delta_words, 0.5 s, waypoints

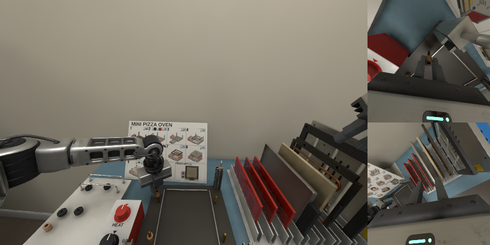R 395 153 247, 2 89 45, 89 19 -41, 30. L -104 437 332, -1 100 0, 88 1 47, 18. Base. Head 2 23. Camera 1372, 0 40 92, 100 0 0

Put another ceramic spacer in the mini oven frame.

R right 0 L down 13 close 18
